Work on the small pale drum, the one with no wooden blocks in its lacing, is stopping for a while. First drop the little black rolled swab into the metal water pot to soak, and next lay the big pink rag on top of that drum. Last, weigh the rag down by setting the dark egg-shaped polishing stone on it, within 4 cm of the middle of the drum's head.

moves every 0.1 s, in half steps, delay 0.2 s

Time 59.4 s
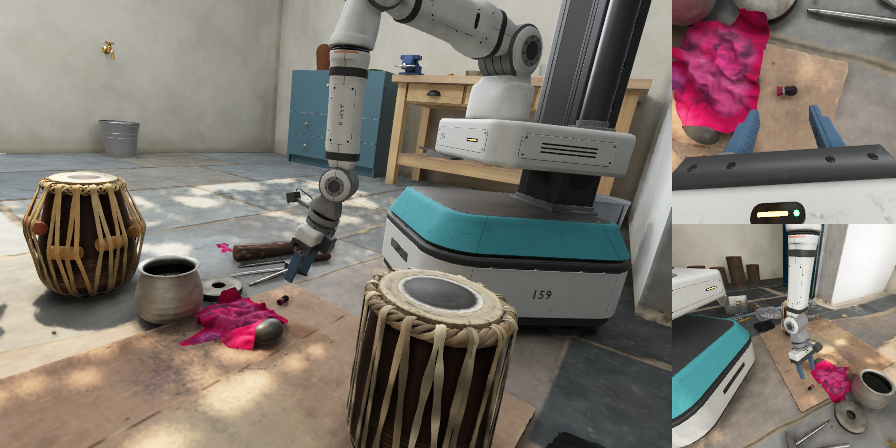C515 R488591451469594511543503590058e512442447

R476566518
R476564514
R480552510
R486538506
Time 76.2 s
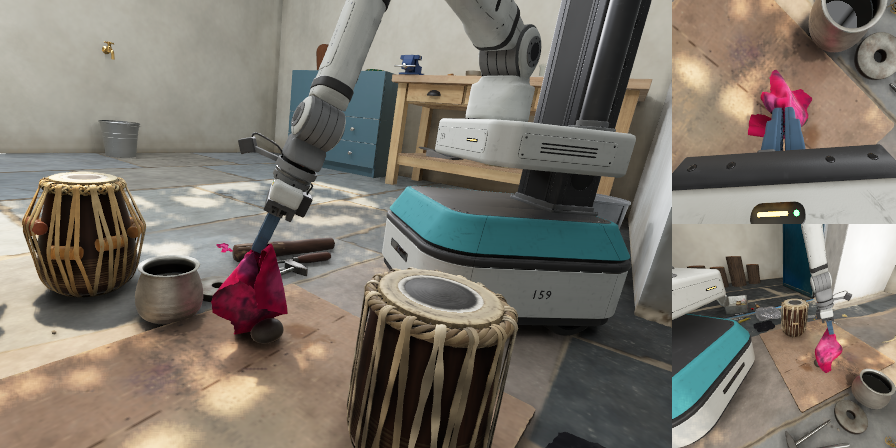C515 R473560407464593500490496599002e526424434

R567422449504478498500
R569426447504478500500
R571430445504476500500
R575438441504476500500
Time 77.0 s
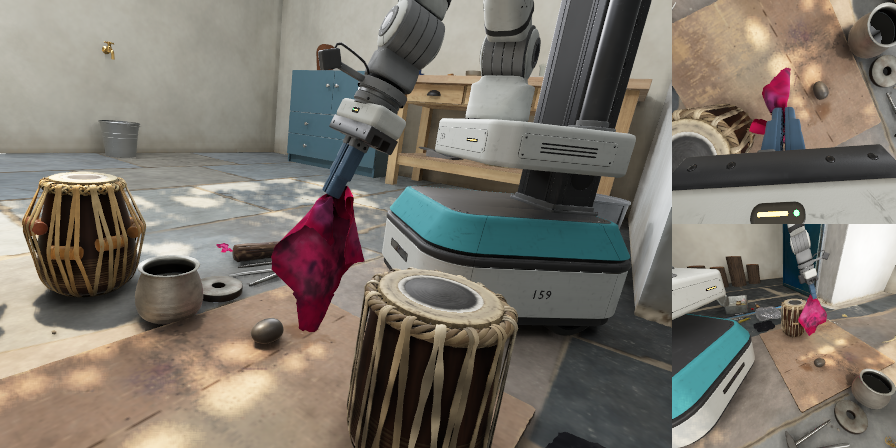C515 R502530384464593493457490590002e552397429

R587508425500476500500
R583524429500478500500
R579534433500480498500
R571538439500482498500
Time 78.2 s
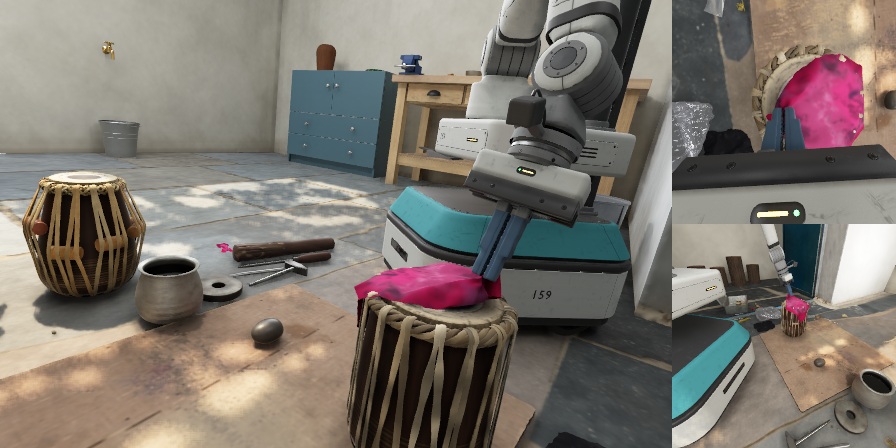C515 R544543348469593482426489567003e576409408

R510508492
R502500498
hold
hold
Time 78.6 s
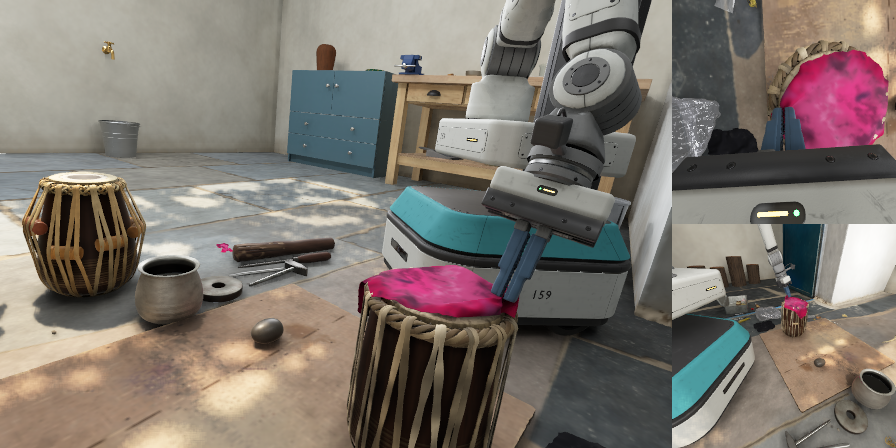C515 R548547345469593480425489565003e579413405

hold
R500498500502500500540
R500496500502500500540
R500492500500500500540
R498486504500500500540
R494468518500502500540
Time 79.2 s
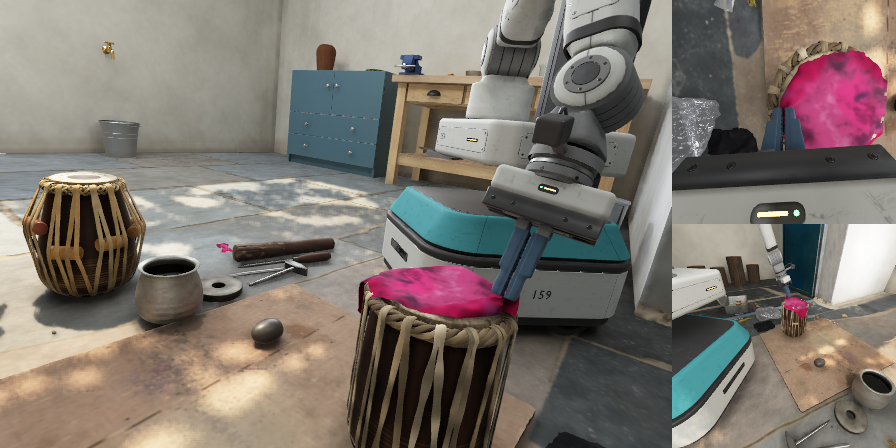C515 R548546345469593481425489565005e579413406

R487450538500504500540
R473446564500506500540
R461454583500510500537
R448466595502512500500
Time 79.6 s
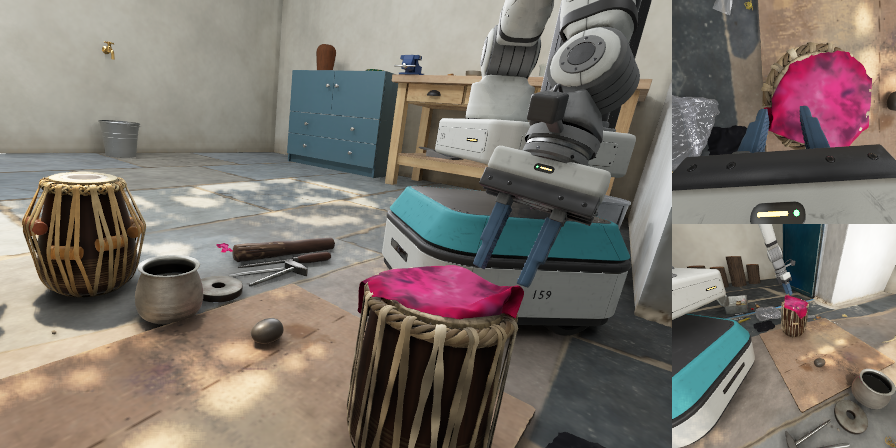C515 R546540348469593481426489566041e578406409

R444476597502512500500
R440490597502512500500
R438500597502514502500
R434512595502516502500
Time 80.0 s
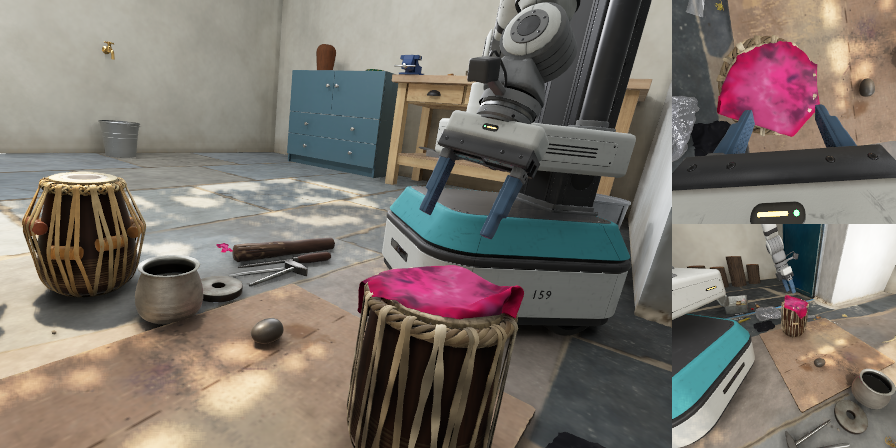C515 R537532367468593483431489571077e572395419

R432520591502516500500
R431532587504516500500
R431542581504516500500
R433554575502514500500
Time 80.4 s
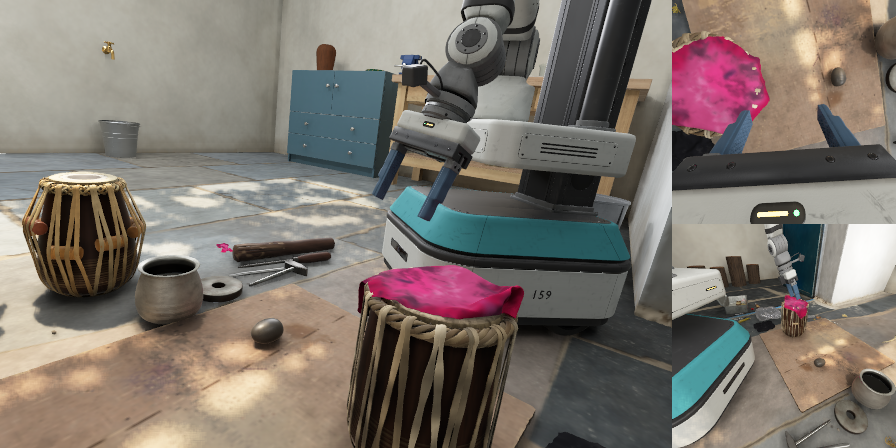C515 R523534387466593488439488578078e562392426

R433562569500514502500
R435570561502514502500
R437578551502512500500
R439584543502508500500
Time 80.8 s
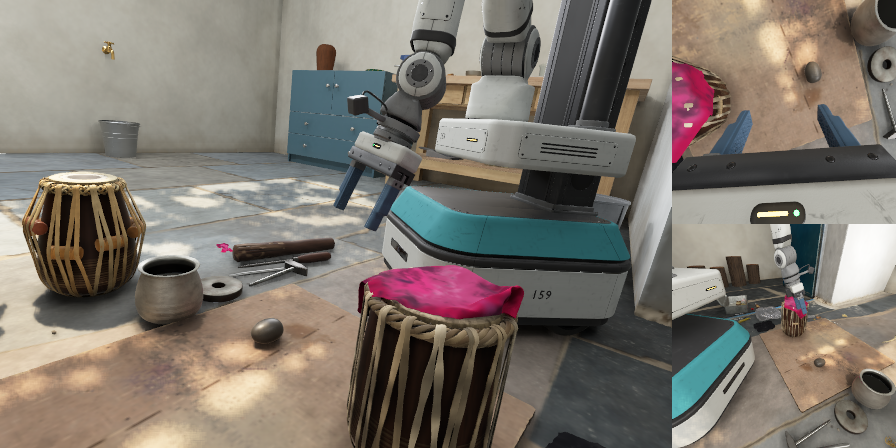C515 R509545403465594493447487584078e548400429

R441590535502506502500
R446594527502506502500
R450596521
R454594513
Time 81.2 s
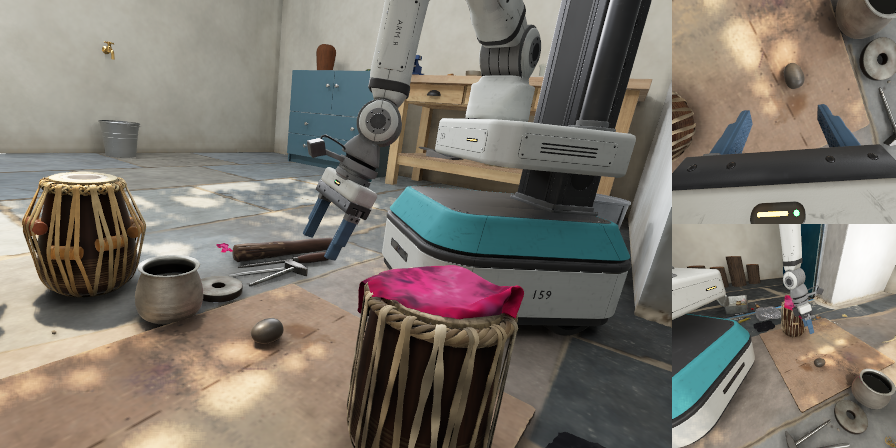C515 R498560412465594496453486587078e534416430

R458588507502500500500
R468574503
R478556500
R488530498
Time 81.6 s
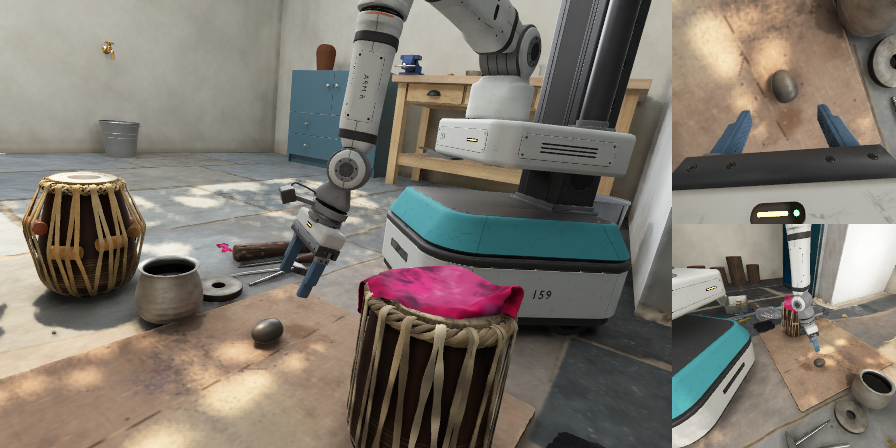C515 R487582417465594499455485588078e524436431

hold
hold
R500500500
hold
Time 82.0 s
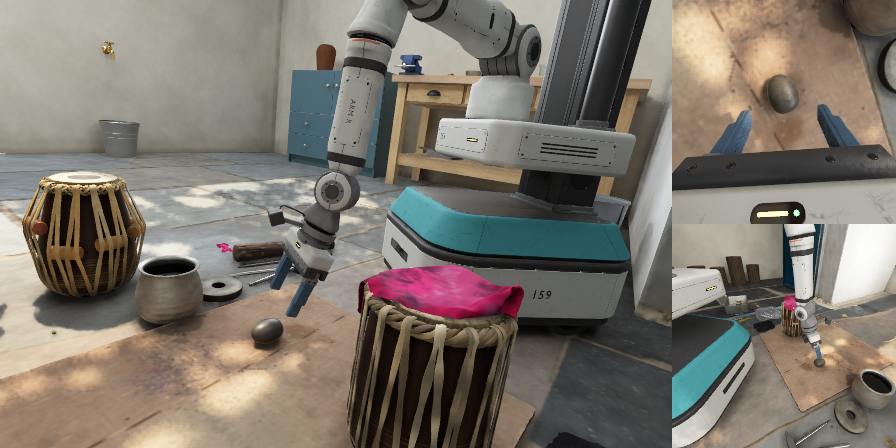C515 R484590417465594499455484588078e523444431

hold
R488524500
R476550502
R472564502
R474556500
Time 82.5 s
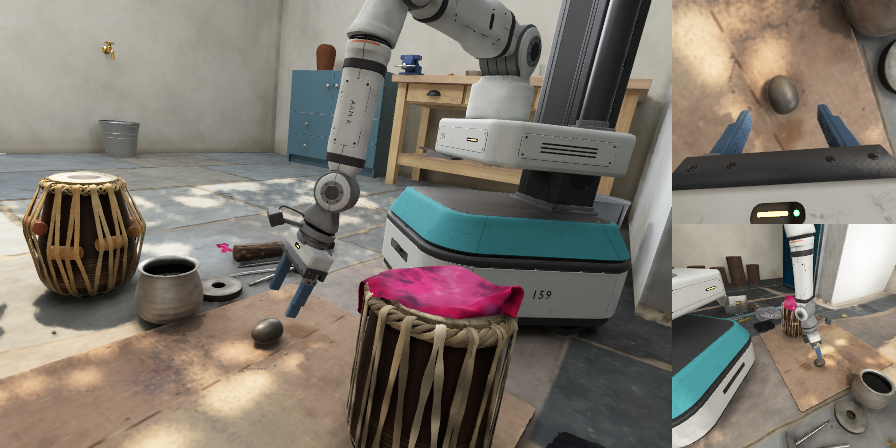C515 R483592417465594499455484588078e522446431

R480548500
R486534500
R492518498
hold
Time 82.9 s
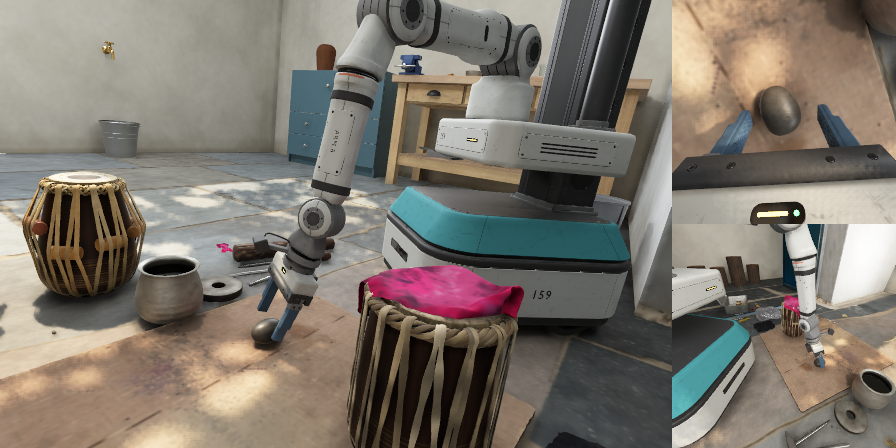C515 R478603417465594499455484588078e520459433

hold
hold
R500500500500500500460
R500500500500500500460
R500500500500500500460
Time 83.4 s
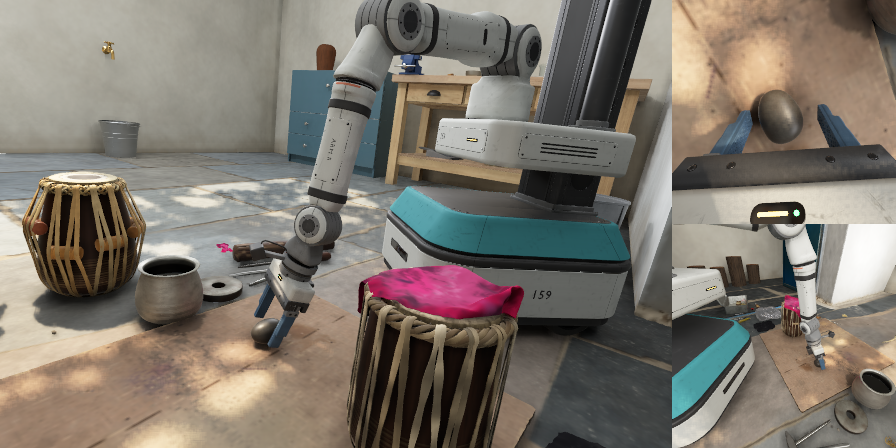C515 R477607417465594499455484588078e520462434

R500498500500500500460
R500498500500500500460
R500498500500500500460
R500498500500500500490
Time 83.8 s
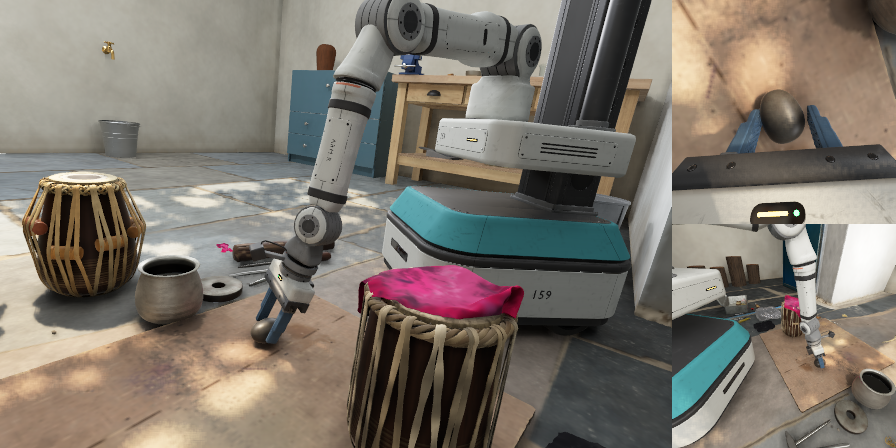C515 R477607417465594499455484588054e520462434

R500498500500500500490
R500482500500500500490
R502450498
R504418494
R510396490500498500500
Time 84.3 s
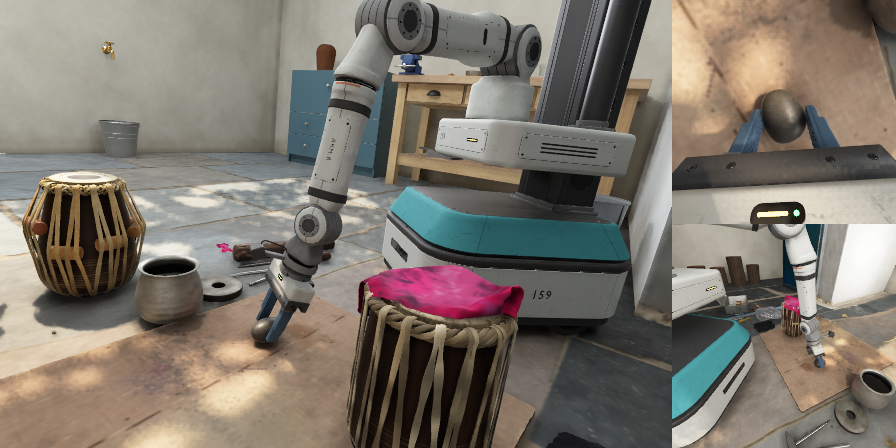C515 R477606417465594499455484588050e520461434

R516388484500496500500
R524388478500494500500
R530392471502492500500
R535396465502490500500
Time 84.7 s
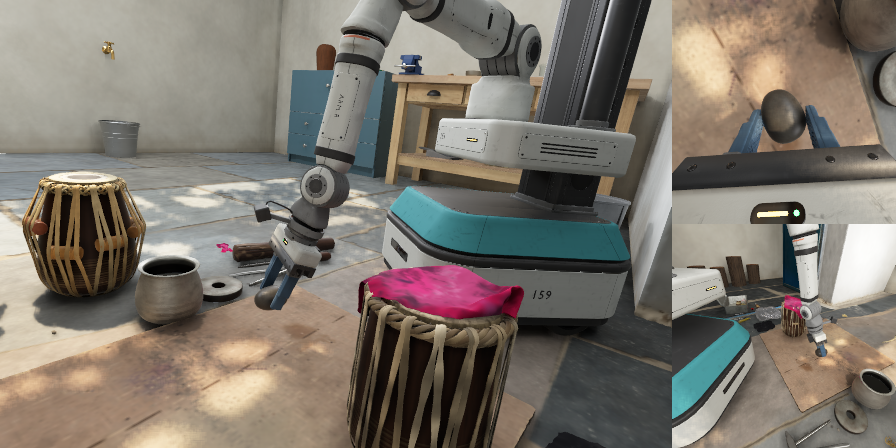C515 R478586415465594498454485587050e522441433

R541400459500488500500
R547404455500488500500
R553410449500486498500
R557416443500484498500
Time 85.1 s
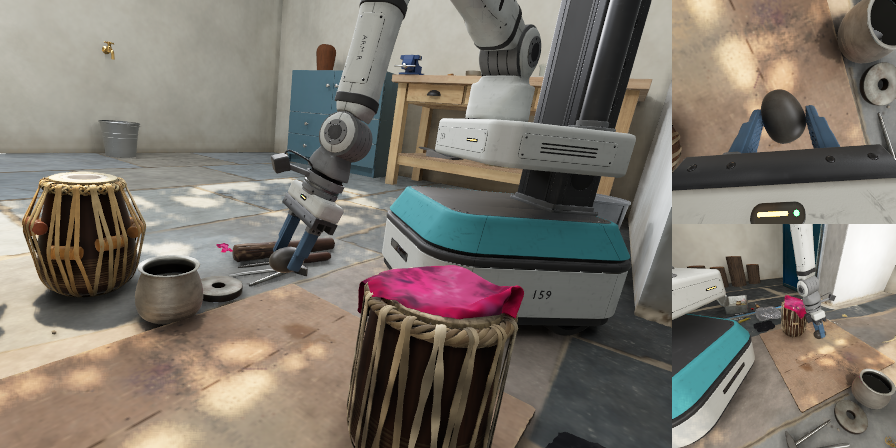C515 R485564408465594496448484584050e530421431

R561422437500482500500
R565430431500482500500
R567438429500480500500
R569444427500480500500
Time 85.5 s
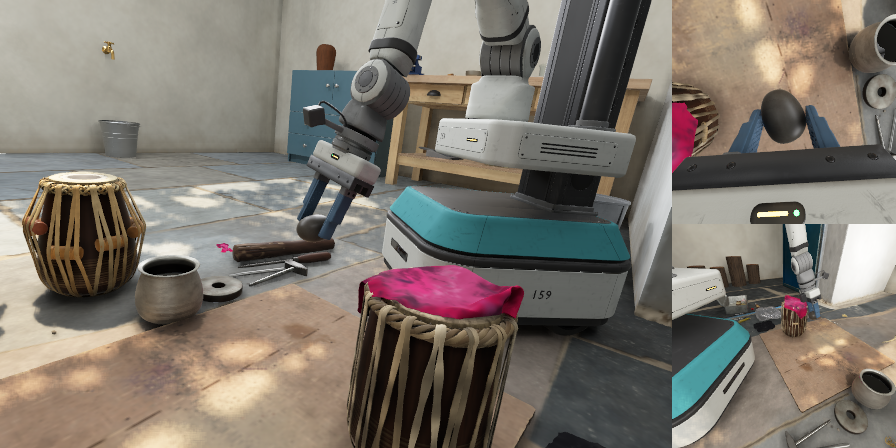C515 R495548397466594492440484578050e543405429

R573454423500478500500
R577464419500478498500
R579478417500478498500
R579492417500478500500
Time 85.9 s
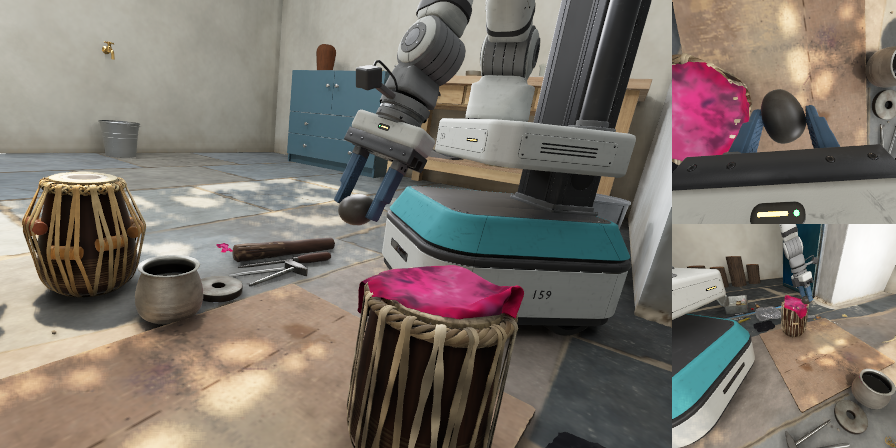C515 R511534380467593487428484567050e556397425

R575514423500480500500
R565534433500484500500
R547548449498488500500
R531554467498492500500
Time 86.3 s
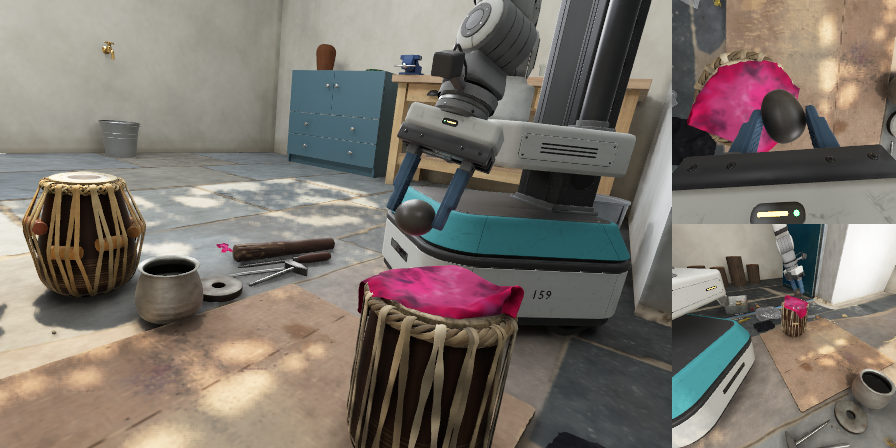C515 R526532365469594483419484557050e567398418

R516548482
R508540492500498500500
R502524496
hold
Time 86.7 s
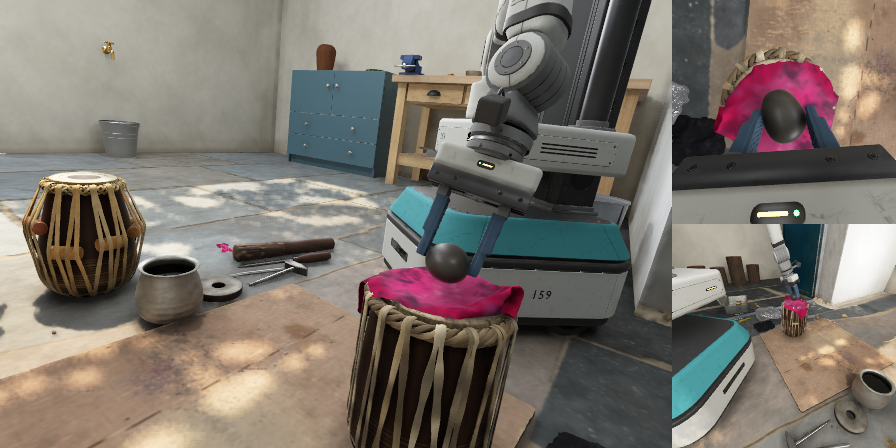C515 R535544355471594481415484550050e570408411

hold
hold
hold
hold
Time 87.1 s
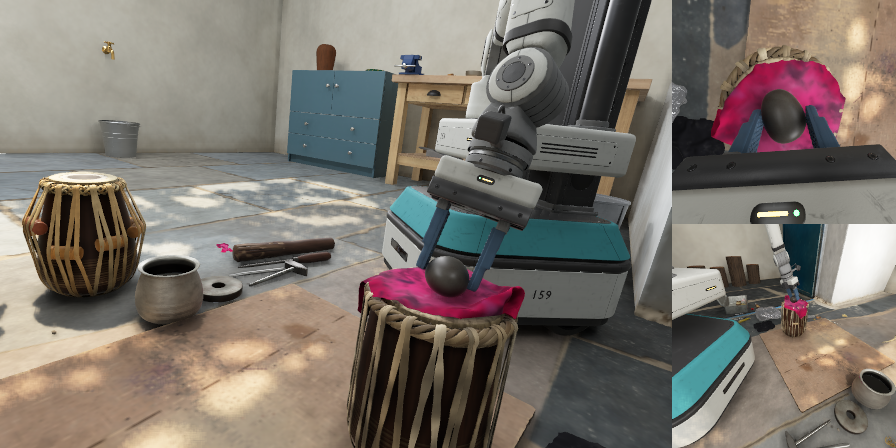C515 R535546354471594480415484550050e569410410

hold
hold
R500504502500500498526
hold
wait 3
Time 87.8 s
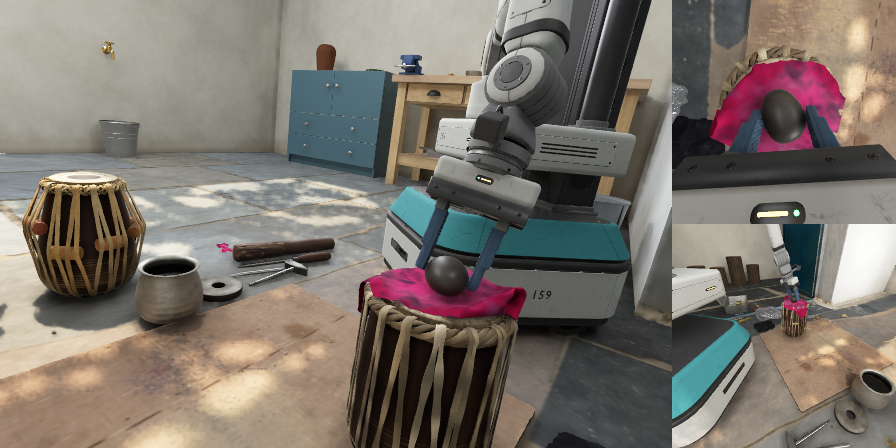C515 R535546354471594480415484550051e569410410

hold
hold
hold
R502486502
R504460502
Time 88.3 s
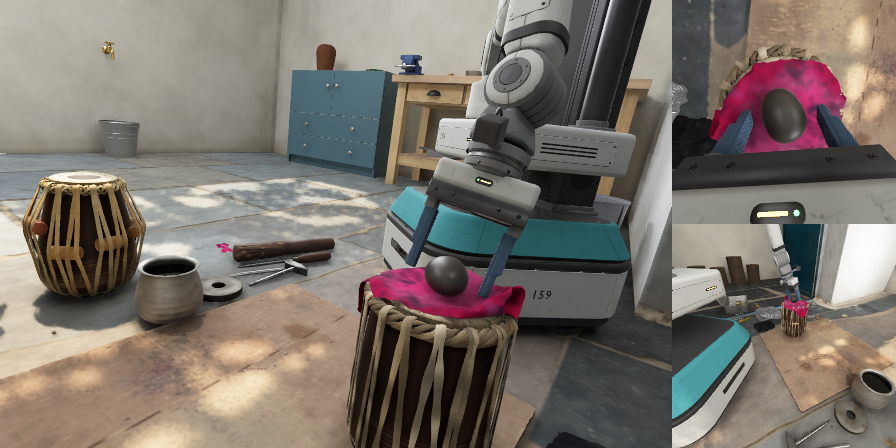C515 R535547354471594480415485550076e569411410

R508430504
R514412510
R518406514
R520412514
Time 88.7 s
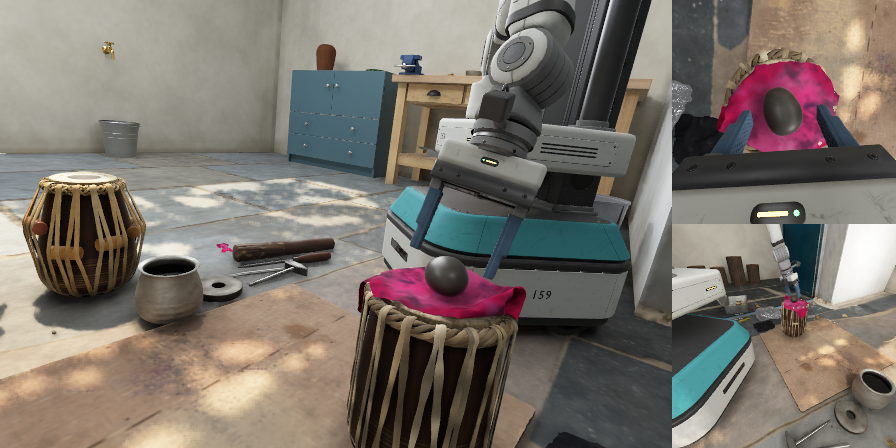C515 R535541355471594480415485550076e570404413

R518426512
R516440510
R510460508
hold
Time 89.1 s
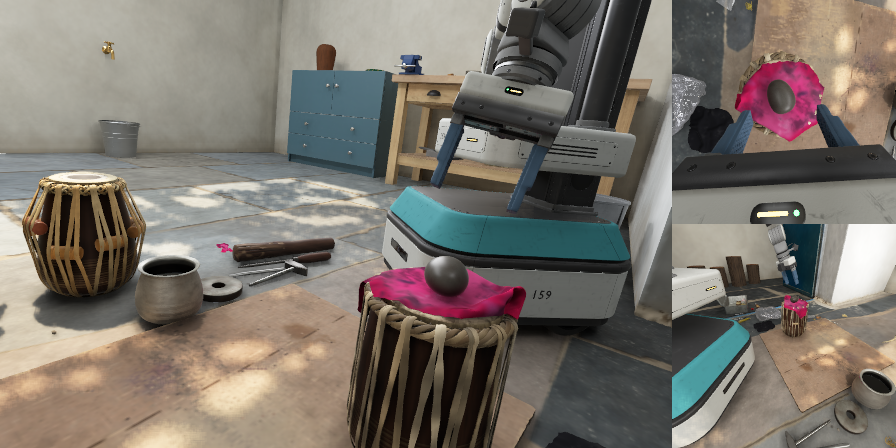C515 R540521357471594480415485550076e575390422

hold
R500500500
hold
hold
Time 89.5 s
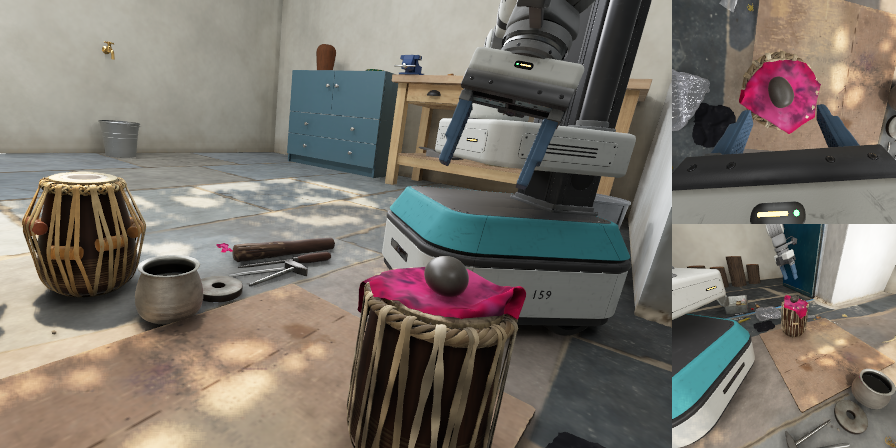C515 R541516358471594480415485550076e577387424

hold
hold
hold
hold
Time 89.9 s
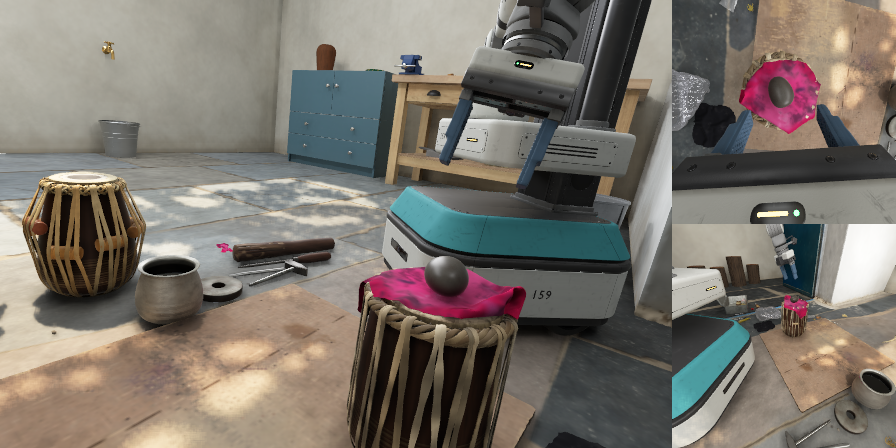C515 R541516358471594480415484550076e577387424

hold
hold
hold
hold
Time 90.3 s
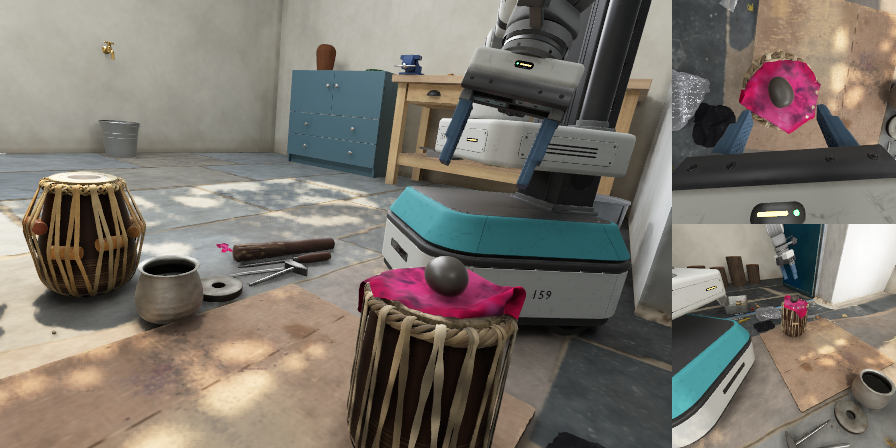C515 R541516358471594480415484550076e577387424

done
